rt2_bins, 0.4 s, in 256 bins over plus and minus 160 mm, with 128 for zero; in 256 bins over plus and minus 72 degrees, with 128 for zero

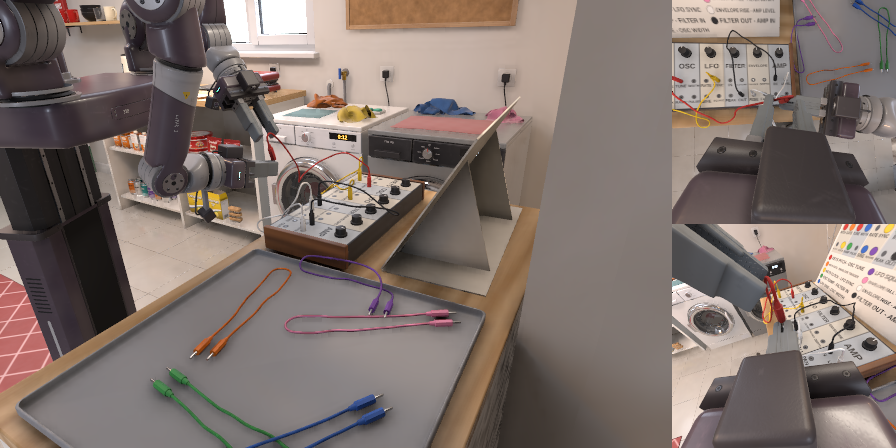R 379 -8 1023, 55 81 -20, 82 -57 -1, 2. L 368 12 1092, 54 -36 -76, -56 -83 0, 30. Base. Camera 655 -825 1286, -16 89 -42, 99 16 -3

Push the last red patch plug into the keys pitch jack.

0 128 128 128 128 128 128 255 143 118 108 128 128 128 204 128 128 128
